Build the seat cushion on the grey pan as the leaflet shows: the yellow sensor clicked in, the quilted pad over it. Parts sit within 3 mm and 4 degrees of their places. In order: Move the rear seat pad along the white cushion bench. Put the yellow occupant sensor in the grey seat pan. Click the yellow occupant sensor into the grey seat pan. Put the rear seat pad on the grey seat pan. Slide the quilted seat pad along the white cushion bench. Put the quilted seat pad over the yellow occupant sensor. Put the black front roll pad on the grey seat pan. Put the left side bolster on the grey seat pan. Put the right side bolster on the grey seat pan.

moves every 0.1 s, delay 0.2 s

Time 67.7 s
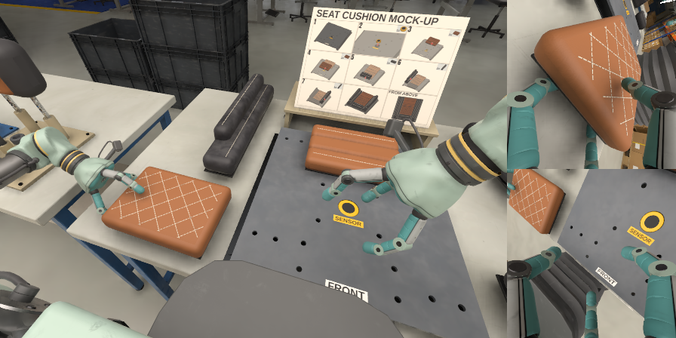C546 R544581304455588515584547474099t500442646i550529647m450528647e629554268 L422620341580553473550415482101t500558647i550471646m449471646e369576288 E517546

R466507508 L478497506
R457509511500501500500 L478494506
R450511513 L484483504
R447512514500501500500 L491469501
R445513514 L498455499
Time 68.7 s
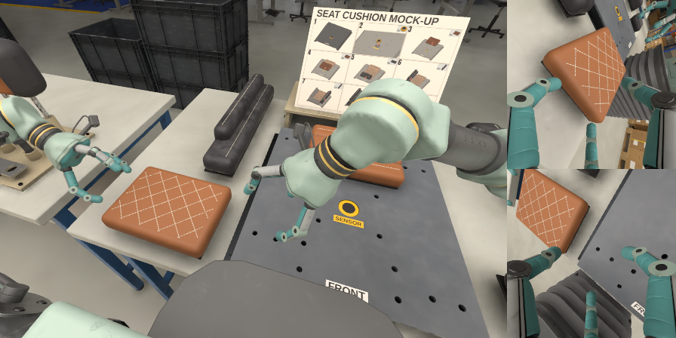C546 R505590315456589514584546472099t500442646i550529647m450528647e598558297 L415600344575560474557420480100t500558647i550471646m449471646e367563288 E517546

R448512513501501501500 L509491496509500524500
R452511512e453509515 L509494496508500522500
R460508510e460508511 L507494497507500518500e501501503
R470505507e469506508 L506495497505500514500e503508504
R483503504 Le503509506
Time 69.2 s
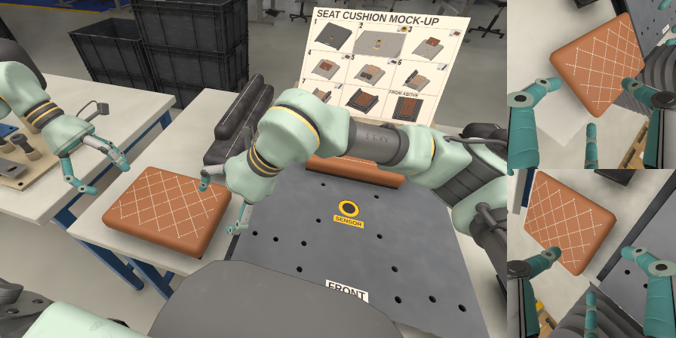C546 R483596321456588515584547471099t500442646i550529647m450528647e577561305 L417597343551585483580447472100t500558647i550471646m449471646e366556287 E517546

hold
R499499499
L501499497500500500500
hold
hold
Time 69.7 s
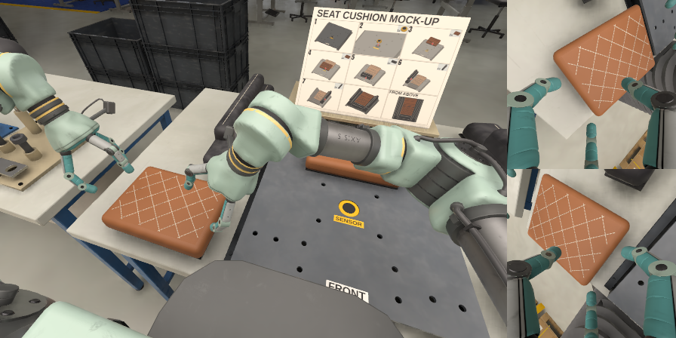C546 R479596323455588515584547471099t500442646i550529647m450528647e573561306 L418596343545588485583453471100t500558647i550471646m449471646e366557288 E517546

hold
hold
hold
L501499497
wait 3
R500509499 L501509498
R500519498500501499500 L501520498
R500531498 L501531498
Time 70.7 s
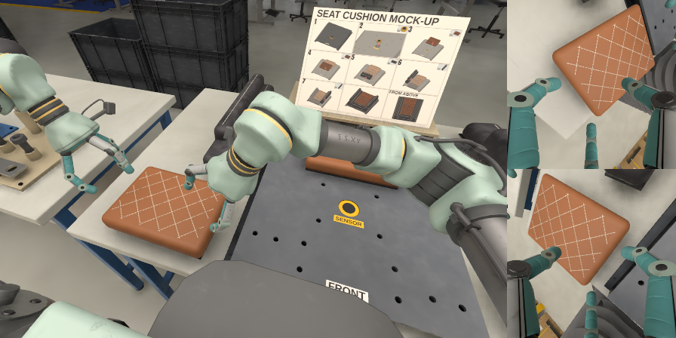C546 R479596323455588515584547472099t500442646i550529647m450528647e573561306 L418596343545588485583453471100t500558647i550471646m449471646e366557287 E517546

R500534498 L501535499500499501500
R498530499 L503531498
R495523500 L507523496
R491512502 L510512495
R488505503 L513505494
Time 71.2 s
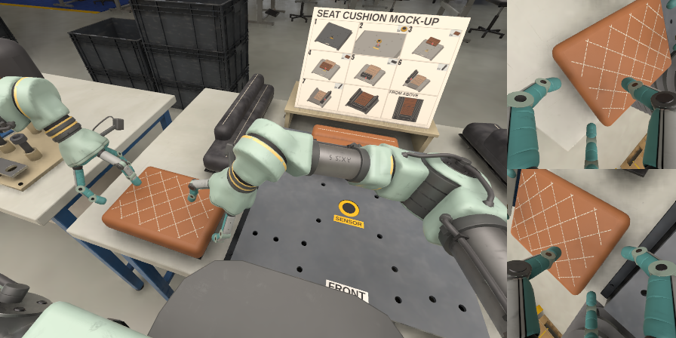C546 R478609323456589515584546471099t500442646i550529647m450528647e572570305 L419609343544588485584453472100t500558647i550471646m449471646e366559287 E517546

R487500504 L514501494
R487499504 L514499494
L511498494
R493497501 L508497495i500504501m501505501
R495489500i499495500m501494500 L506489496i499506501m502506501
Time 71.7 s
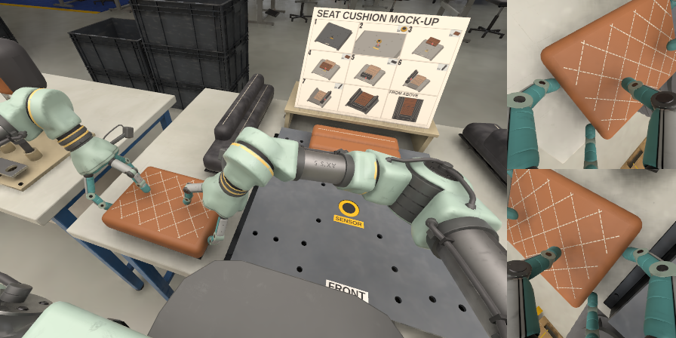C546 R474611324457589515584545470104t500442646i550534646m450534646e568570306 L423612342543589486584455471104t500558647i550466646m449465646e366560287 E517546

R496478500i499494501 L505478496i500510502m501511502
R497468500i499493501m501489501 L505469496i499511501m501512501
R497465499i500488501m501487501 L505467496i499513501m502514501
R497474499i499487501m501486501 L505476496i498511501m502514501
Ri499486501m501484501 L505486496i497512501m502515501
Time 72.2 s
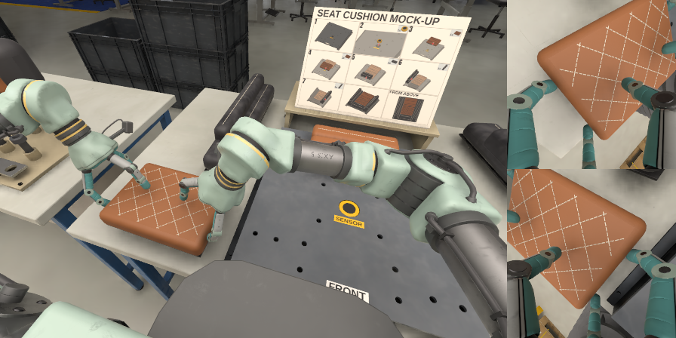C546 R474605324458589515584545470106t500442646i550537646m450537646e567564307 L424605341543589486585455472106t500558647i551464646m450463646e366558287 E517546

Ri499485501m501484501 Li497513501m502516501
Ri498487501m501483501 Lm504515501
Ri498486501m503484501 Li497514500m504516501
Ri498485500 Li497515500m504517501
R496495499i498484500m503483500 L506496495i497516500m505518501
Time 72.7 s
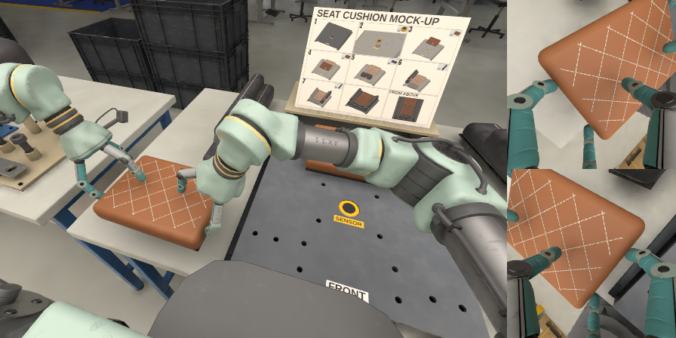C546 R474601324458590515585544470104t500442646i550534646m450535646e567562307 L423601342542589486585455471105t500558647i550465646m449465646e366558288 E517546

R499486498i498483500m503482500 L509488494i497517500m505519500
R504477497i498483500m503481500e504494500 L516479492i497518500m505520500
R520475492i497482500m503481500 L533478487i497518500m505520500
R536481486501499503500i497481500m502480500 L550484481i497519500m505521500
R551489481i497480500m502479500 L564492476i497520500m505522500e518535525
R557494479m502479500 L570496473i497521499m505523499e525541531
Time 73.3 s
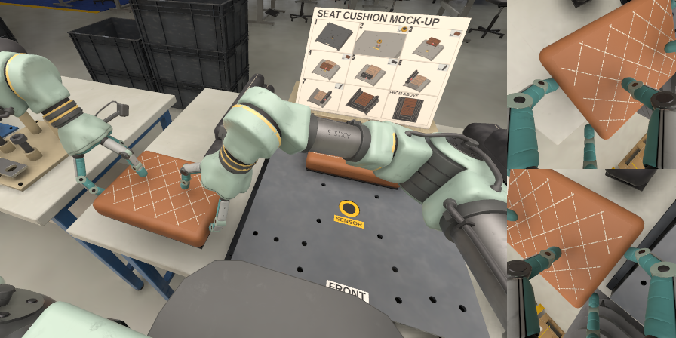C546 R481595322459590515585544470103t500442646i551533646m451534646e574559306 L430595339542590486585456472104t500558647i551467646m450466646e369561291 E517546

R559496479i497479500m502478500 L573498473i497521499m505524499e531541536
R559496480m502477499 L573498474i496522499m505524499e537539540
R560496483i496478499 L574499477499500496500m504525499e545536544
R560497487i496477499m502476499 L575499480i496522499e554533547
R561497492502498503500i496477499m501475499 L576499486i496522499m505526499e561530548
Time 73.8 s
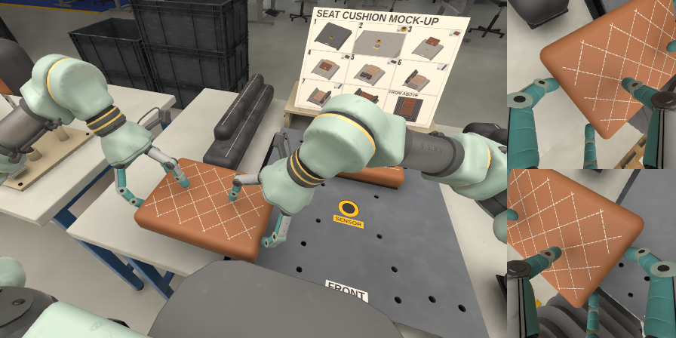C546 R508594312458590514585544470103t500442646i551532646m451533646e600560295 L457594330542590486585456472103t500558647i551469646m450468646e380575305 E517546

R561497497i496477499 L577499490i496522499e566525547
R562497502i496476499m501474499 L578499496i496523499m505527498e570520544
R561497506i496475499m501473499 L578499500m505528498e572514540
R561497511m501472499 L577499505500500497500i496524499e572510535
R560497515i495475499 L576499508m505529498e571507529
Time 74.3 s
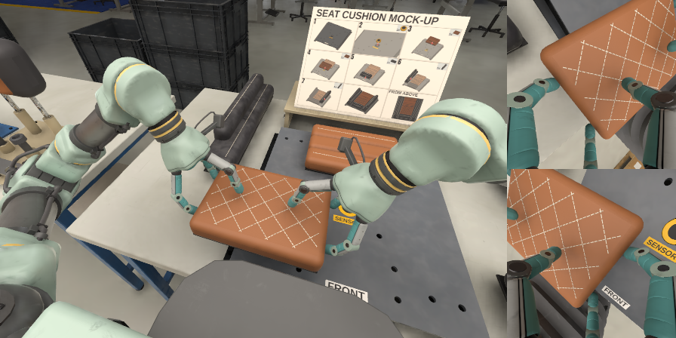C546 R537594310458590514585544471102t500442646i551532646m450532646e623560274 L485594328542589486585455472103t500558647i551469646m450468646e405582324 E517546

R559498518i496474499m501472498 L576499511i495525499e570505524
R558498519 L575499512m505530498e569503519
R555498518i497474498m502471497 L573499512500500496500
R552498517502498502500 L570499511i495525498m505531497
R545498515 L564499510
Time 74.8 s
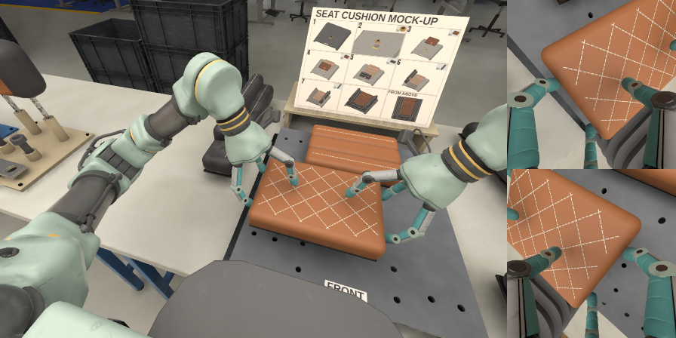C546 R566594317458590514585544471101t500442646i549530647m449531647e634558256 L513595334542590486586456473102t500558647i551470646m449469646e432582335 E517546

R537501513i497475498m503472497 L557501508i495525498m505531497
R523508510 L543508504m506531497
R510515507i498475498 L531515500
R498513504 L519514497
hold
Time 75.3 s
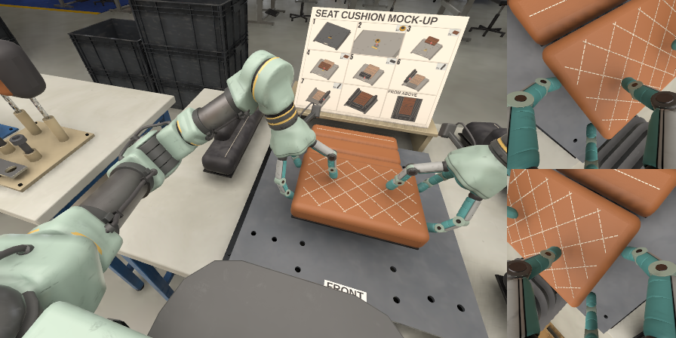C546 R585596321459590514585544472100t500442646i550529647m449529646e637557250 L532598339542590486586456473101t500558647i550471646m449470646e447580337 E517546

hold
Lm507531497
Rm503473498 Li495524499
R487499501 L509498495
R487503504501499505500 L509500498500500497500i495523499
R487508507502499505500 L509503501500500498500
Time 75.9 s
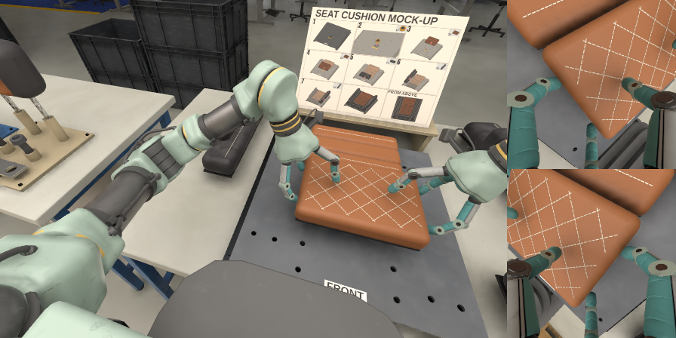C546 R587598322459590514586543472100t500442646i550528647m449529646e637558249 L533600339542590487586456473101t500558647i551472647m449471647e448582336 E517546

R487511508502499506500i498477498 L509506502500500499500e510508497
R487512507 L510508500
R487511504 L509510497i495522498
R486512502 L509512495500501497500i495521498
R486513501 L508514495m507530496
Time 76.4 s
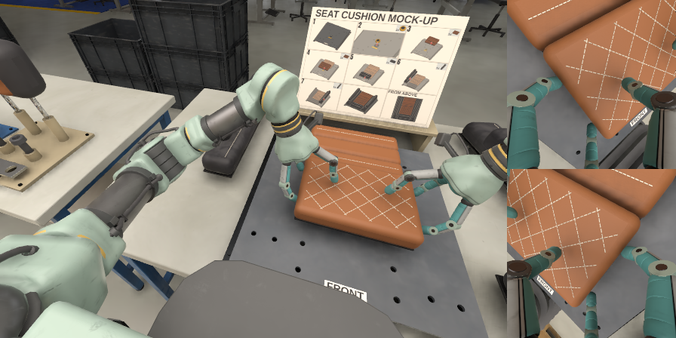C546 R587603324457589514584545472100t500442646i550528647m450529647e637561250 L533603341540591487587458473100t500558647i550473647m449471647e449583336 E517546

R486515501 L508515495
R486511501m503473498 L509511495i495520498
Ri498478498 Lm508530497
L509500494
Li495519499
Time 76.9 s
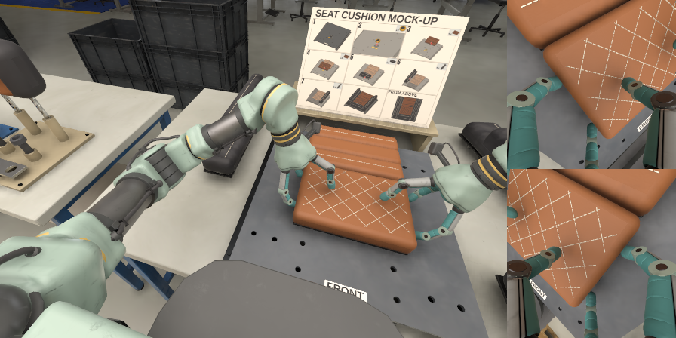C546 R587609324457589515584545472099t500442646i550527647m449528647e637563249 L533609342540591487587458473100t500558647i550473647m449472646e448586335 E517546

Ri497480498m504474498 Lm508529497
R487500501t500504500i494488499m506485499 L507499495t500496500i493511499m508517499
R495498498t500506500i491494500m509493500 L498497497t500494500i491506500m509508500
R505495495t500522498i471484496m529483496 L489493500t500478498i471516496m529517496
R511482494t500538491i450472483m549471483 L485478502t500462491i451529483m549529483
R513467494t500545483i446468469m555468469 L489462501t500454482i445533468m556533468
R514453491t500482502i521510503m479509502 L507451493t500518502i521491502m480491502e515474510
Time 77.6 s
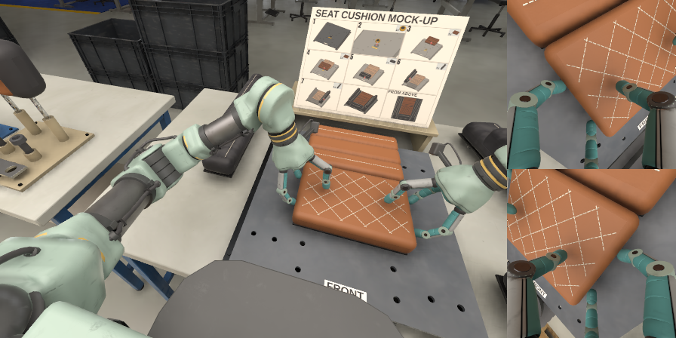C546 R589608323455588514584547473050t500465644i527518644m473518644e637563247 L530607342541590487586457472051t500535644i527482644m473482644e445586335 E517546

R521448486i541522513m459522512 L525451484499500498500
R532452479500500500500i538524512m462524512 L541458476i539476513m462476513
R541460474500499499500i516510501 L549465471499499499500i516489502
R544467473t500498500m496503500 L551471470500499499500t500502500m495497500
R541472474499499499500 L548476471i501499500e550485495
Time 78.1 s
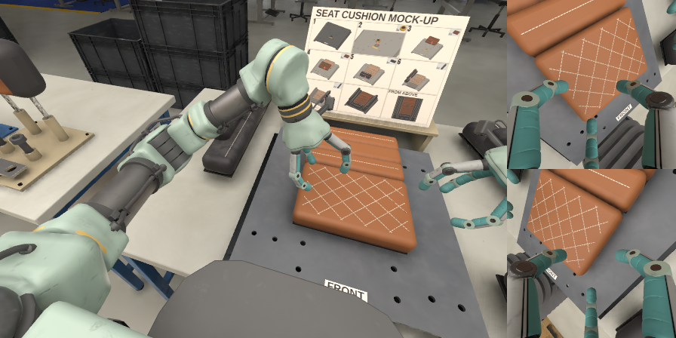C546 R600588317455588515584548473088t500448647i545526646m455526646e640553240 L541588336543589486585454473088t500552647i545475647m455474647e458574338 E517546

R533476478499500499500t500499500 L540480476t500501500e542486494
R525482483 L530484481t500501500e530487495
R514488490 L517489489500500499500e516488498
hold
L501498499
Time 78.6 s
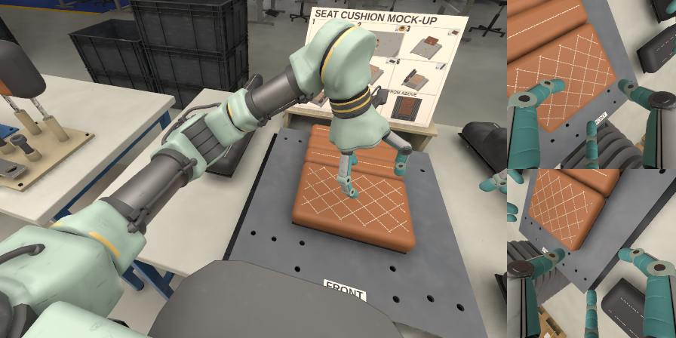C546 R614579308455588514584547473090t500447647i546527646m454527647e641548232 L558581326544589487585454473090t500553647i545474647m454474647e474568337 E517546

hold
hold
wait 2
L497498499
L497498500
R497498499
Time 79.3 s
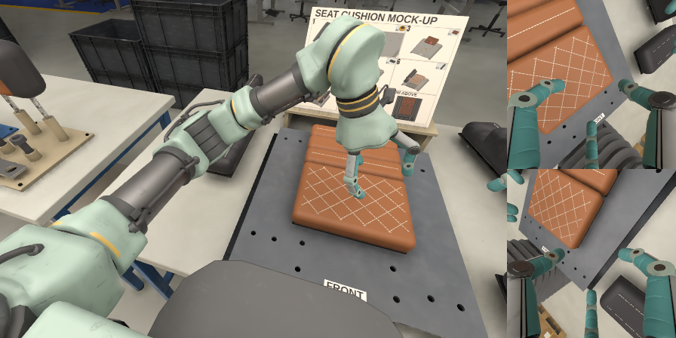C546 R614579308455588514584547473090t500447647i546527646m454527647e642548232 L559580326544589486584454473090t500553647i545474647m454473647e474567337 E517546

hold
hold
hold
R499499500
B498495500
B495486500
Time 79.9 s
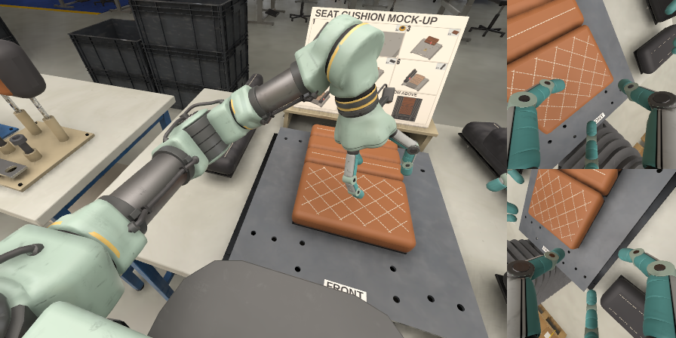C546 R614579308455588514584547473090t500447647i546527646m454527647e642548232 L558580326544589486584454473090t500553647i545474647m454473647e474567337 E517546

B491474499
L502498496500500500500 B488464499
B484455498
R502499497 L502499498 B481448499
B479442498
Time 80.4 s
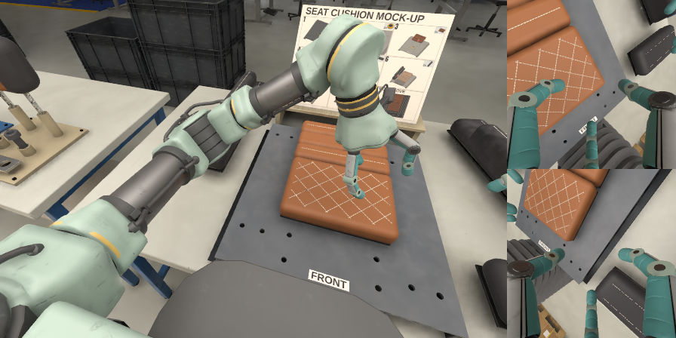C546 R615579307456589514584546473090t500447647i546527646m454527647e642548231 L558580325545588486584453473090t500553647i545474647m454473647e475567336 E517546

B478438498
B478436498
B478437499
B478439498
B479442498
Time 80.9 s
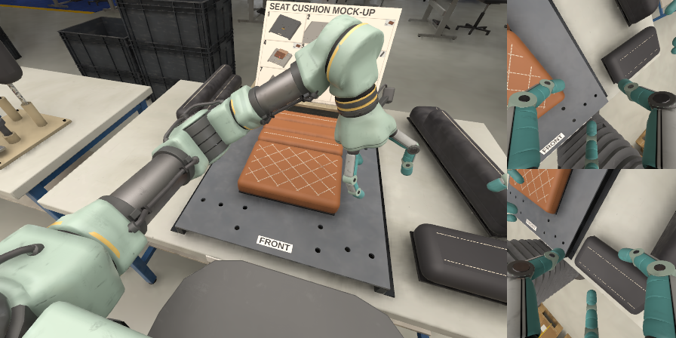C546 R614579308455588514584547473090t500447647i546527646m454527647e641548232 L558580326545588486584453473090t500553647i545474647m454473647e474567337 E517546

B482447498
B485455499
B487464499
B490474499
B494485500
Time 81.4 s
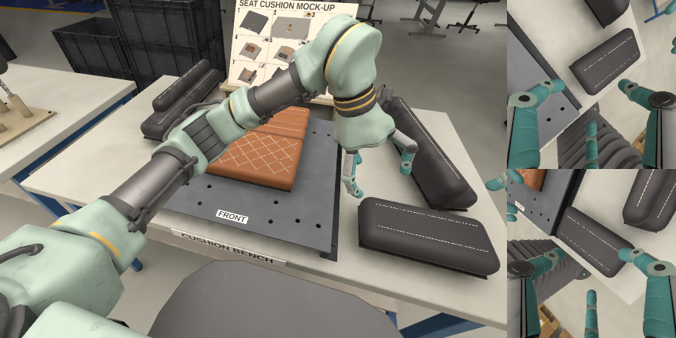C546 R613579308455588514584547473090t500447647i546527646m454527647e640548233 L557580327544589486584454473090t500553647i545474647m454473647e472567337 E517546

hold
hold
hold
hold
hold
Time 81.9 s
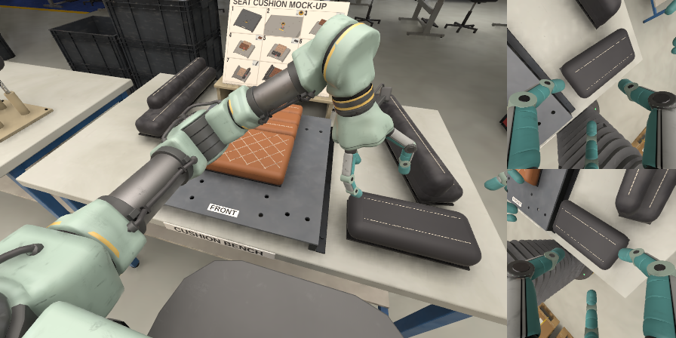C546 R614579308456589514584546473090t500447647i546527646m454527647e642548232 L558580326545588486584453474090t500553647i545474647m454473647e473567336 E517546

hold
hold
hold
hold
hold
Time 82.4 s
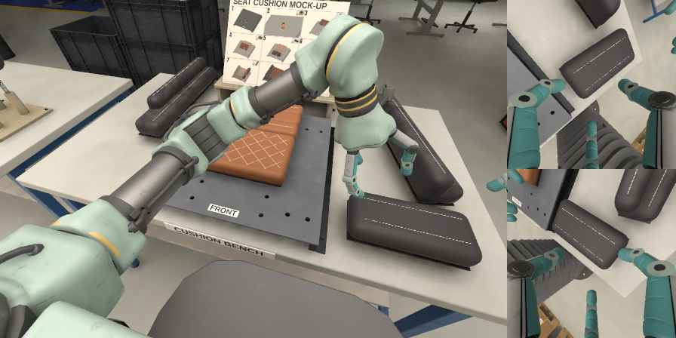C546 R614579308455588514584547473090t500447647i546527646m454527647e642548232 L558580326545588486584453473090t500553647i545474647m454473647e473567337 E517546

hold
E499500
E486500
E461500
E436500
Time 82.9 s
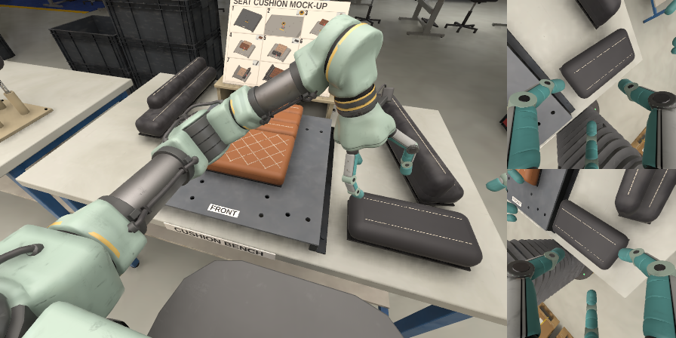C546 R613579309455588514584547474090t500447647i546527646m454527647e642548233 L557580327545588486585453474090t500553647i545474647m454473647e473567336 E517546

E426500
E441500
hold
hold
hold
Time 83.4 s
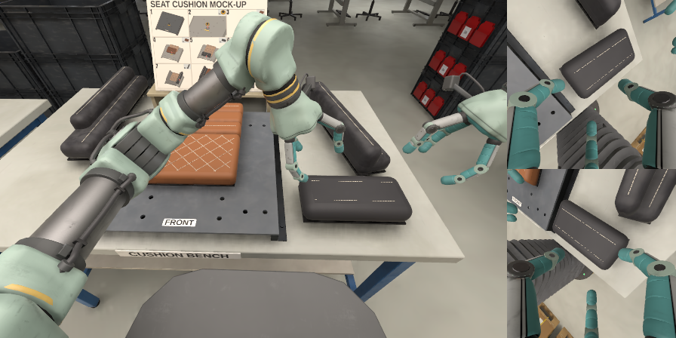C546 R586579338453588500588547499090t500447647i546527646m454527647e635548274 L527580339547588500588453500090t500553647i545474647m454473647e443567324 E500546

hold
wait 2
R502507500 L498507499
R505517501 L498516500
R509527502 L498526500
R511532503 L498529501
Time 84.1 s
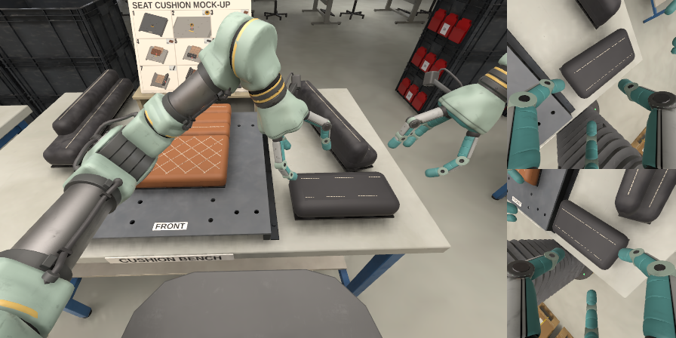C546 R584580340453588499588547501090t500447647i546527646m454527647e634549277 L525581340547588501588453501090t500553647i545474647m454473647e441569323 E499546

R511530503501499500500 L498528500
R509525502 L498523500
R505515501 L498514499
hold
hold
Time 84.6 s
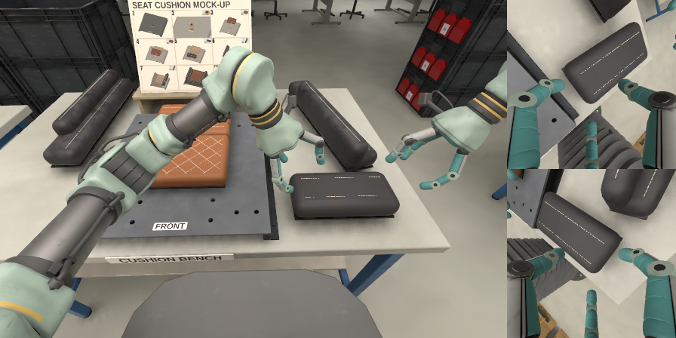C546 R589593342453588499588547502090t500447647i546527646m454527647e635553275 L524593340547588501588453501090t500553647i545474647m454473647e439577321 E499546

hold
R499508498 L499509499500499500500
R499519498 L499519500
R499530498499500500500 L499531499
R498534499 L500534500
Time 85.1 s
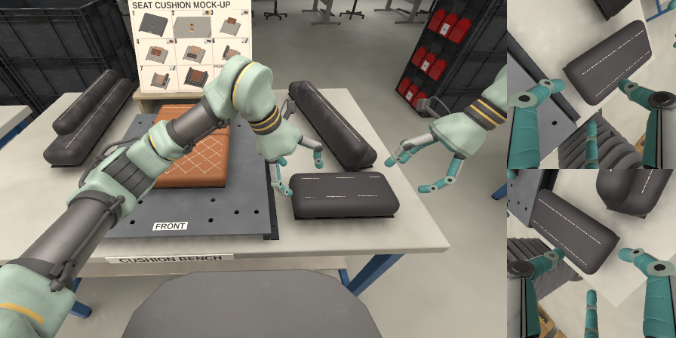C546 R589597342453588499588547502090t500447647i546527646m454527647e635554274 L524597340547588501588453502090t500553647i545474647m454473647e439579320 E499546

R495530499 L502531499
R492523499 L506523499
R489512499 L510512499
R486505498 L512504499
R485500498 L514500500
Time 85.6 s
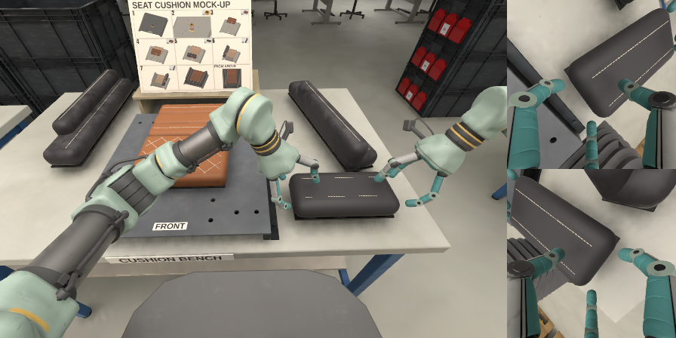C546 R587609342453588499588547502090t500447647i546527646m454527647e635559274 L526609340547588501588453502090t500553647i545474647m454473647e439586317 E499546

R485498498 L513499500
R487498499i500498500m500498500 L511499499
R490498499 L507498498m501505500
R492489499i498494501m501494501 L505489498m502506501
R493479498i498492501m502492501 L504478498i498507501m501510501
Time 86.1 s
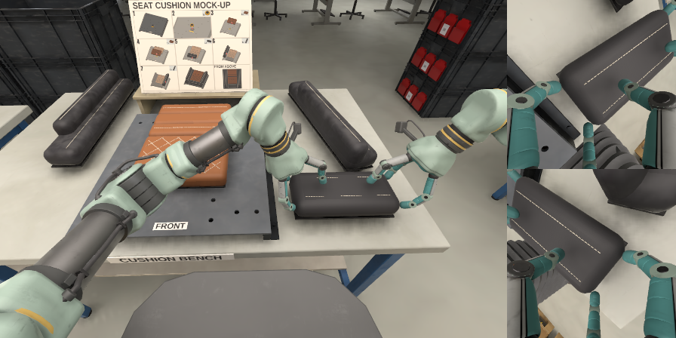C546 R584609342454589499589546501096t500447647i546534646m454534646e634559276 L530609341546589501589454502096t500553647i546467646m454466646e443585318 E499546

R493468498i498490501m502490501 L504468498m501512501
R494466498i497488501m502488501 L503466497i497510501m501514501
R494474498i497486501m502487501 L503474497i497511500m501516501
R494486498i497485501m503485501 Li498512500m502517501
Ri497484501m503484500 Li498513500m503518500
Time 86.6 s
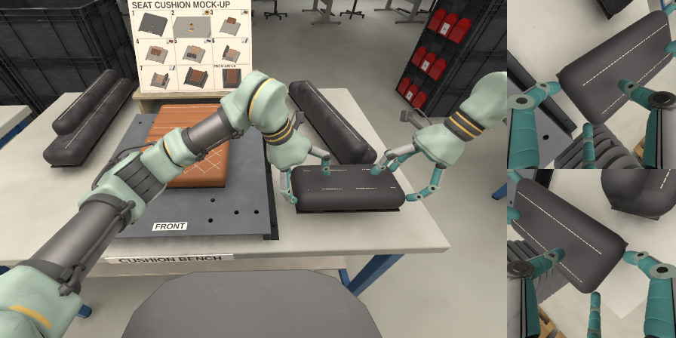C546 R584599342454589499589546501096t500447647i546535646m454535646e634555276 L530599341545589501589455502096t500553647i545466647m453466646e443578321 E499546

Ri497484500m503483500 Li498514500m505516500
Ri496483500m503482500 Li498515500m505517500
Ri496482500m503481500 Li498516500m505518500
R491495497i496481500m503481500 L504495497i498516499m506519499
R488487497i496481499m503480499 L502486496i498517499m506520499
R483478494i497480499m503479499 L497477494501500497500i498518499m506521499
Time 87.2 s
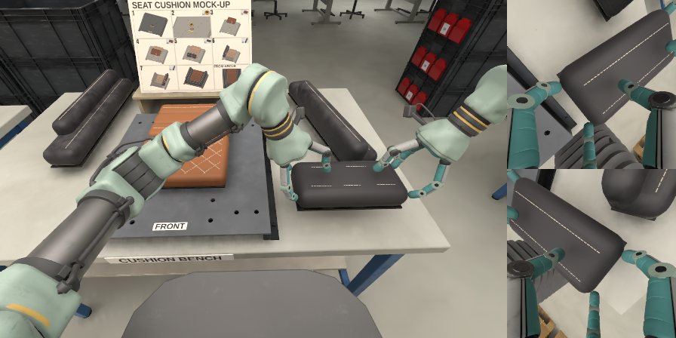C546 R584598342455589499589545501094t500447647i546532647m454532647e634555276 L530598341545589501589455503095t500553647i545468646m453467647e443577321 E499546

R468476488i497479499m503478499 L482476488i498519499
R452482480i497479499 L467482480i497520499m505522499
R437489474i497478498m503477498 L454490474i497521499m505522499
R430494471m503477498 L448494471m505523499e453512489
R428497470i496478498m503476498 L446497470i496522499m505524499e451515485
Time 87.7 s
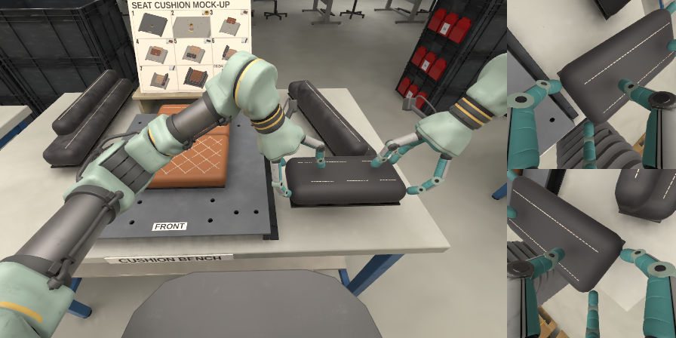C546 R576592338455589500589545501093t500447647i546529647m454530647e633554277 L520592337545589501589455503094t500553647i547470646m455468646e432574321 E499546

R428498469i496478498m503476498 L446498470i496523499e449516481
R428498470i496477498m503475498 L446498471m505525498e449513478
R427498472500499504500m503474497 L445498473i495524499m505526498e447512474
R425499476m503474497 L443498477i495525498m505527498e447510470
R424499481i496476498m503473497 L442499482i494526498e446508466
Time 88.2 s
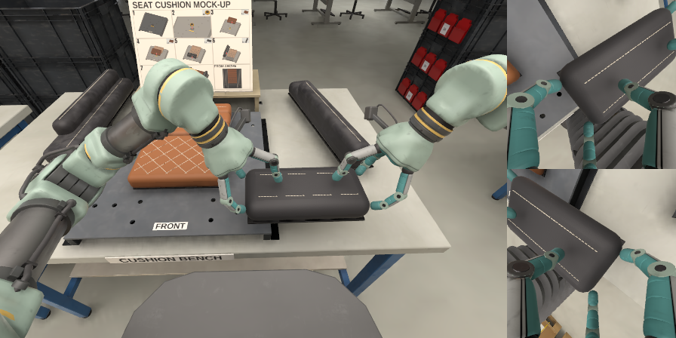C546 R550591327456590500590544501092t500447647i546529646m454530647e629556286 L495592326545589501589455503094t500553647i548470646m455468646e409578313 E499546

R423498488 L441499488m505528498e446505462
R422498493i496475498m503472497 L441499494i493527498e448502459
R422498499m503471497 L441499500i493527497m504529497e451499457
R422498504 L441499505i493527497m504530497e455496456
R423498509i496474498m503470497 L442499508i493528497m504531497e460493457
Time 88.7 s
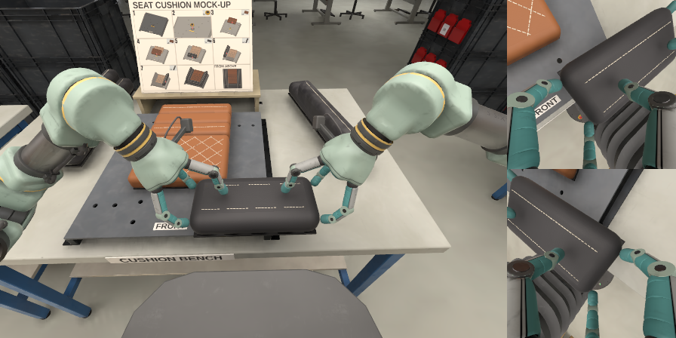C546 R523592322456590499590544501092t500447647i546529646m454529646e611558305 L467592320545589501589455504093t500553647i548471647m455469646e384578296 E499546

R423498511i496474497m503470496 L443499510i493528497m504531497e466491460
R425498511 L445499511i493527497m504532496e472490464
R428498511i496474497m504469496 L449499511i493527496
R435498509i496474497 L456500509i493527496m504532496
R443501508i496474497m504469496 L465503507
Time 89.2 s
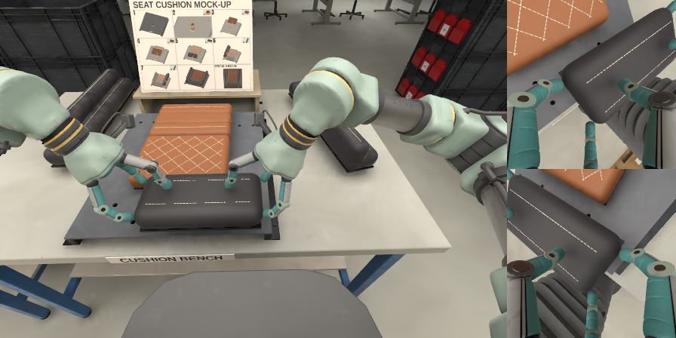C546 R495592326456590499590544501092t500447647i546528646m454529646e586557320 L438592325545589501589455503092t500553647i546473647m454471646e368571278 E499546

R456507505i496474497m504468496 L479510504m505531496
R468514503i496474497 L491516502m506531496
R479512500i496474497 L503514500
Rm504468495
Rm504467495 Li495526497m507531496
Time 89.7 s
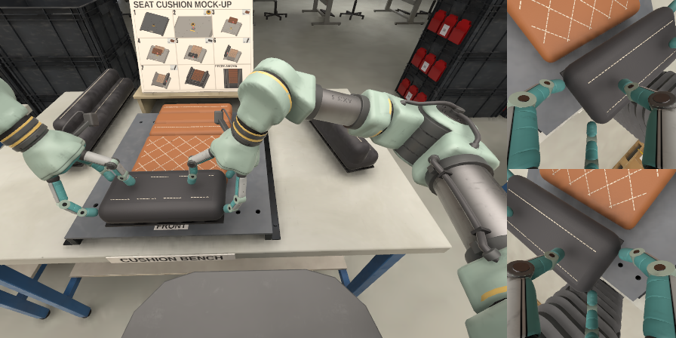C546 R479595330457590499590543501091t500447647i546526646m454528646e573559324 L422595328544590502589455503091t500553647i545474646m453473646e364569270 E499546

R489498498
hold
R489498499m504467495 L513499498
R490501502i495475497 L514502502m508531496
R491504505 L515506506500502496500
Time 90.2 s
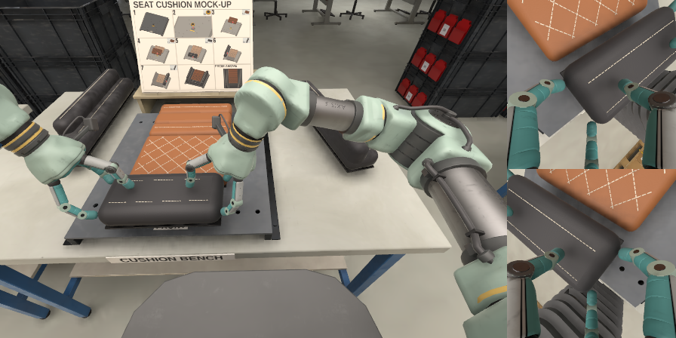C546 R479597330456590499590544501091t500447647i546526646m454528646e573559324 L421597328544590502590456503091t500553647i545474647m453473646e364569270 E499546

R491508506m505467495 L515509507i495525497m508531495
R490509504501500505500i496475498m505467495 L515511505
R489511501 L515512501i495525497m508531495
R489511499 L514513499501501496500
R489513498 L514515498m508531495
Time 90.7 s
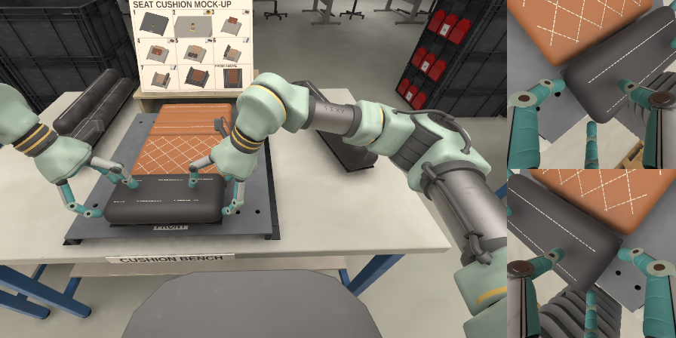C546 R479601332456590499590544501090t500447647i546526647m453526646e574562323 L422601331544590501590456502090t500553647i546474647m453473646e365571272 E499546

R489513497i496476497 L514515498
R488510497m506468495 L514511498i495524497m509531495
hold
R488500498i496477497
hold
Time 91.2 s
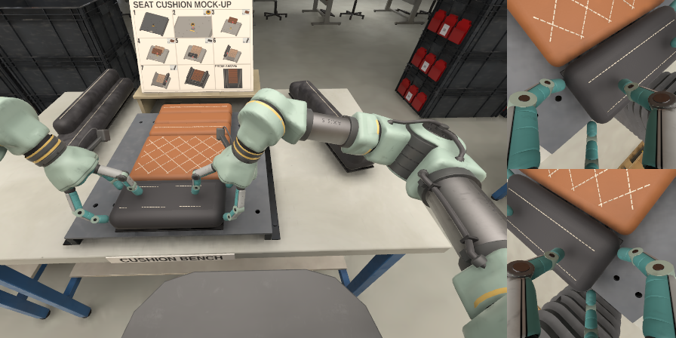C546 R479606332456590499590544501090t500447647i546525647m453526646e574565323 L422606331544590501590456502090t500553647i546475647m453474646e365573271 E499546

Ri496478498 L515501498i495523497m509530496
hold
Ri496479498
R489499498t500496500i500481499m503472497 L513501498t500502500i497521498m507529497
R498498498t500495500i502482499m502473497 L505500498
R507494498i503483499m501473497 L496496497i498520498m507528497
R512482499i503484499m500475497 L491484497
R513466499i505488499m498478497 L490468498i499516498m505523496
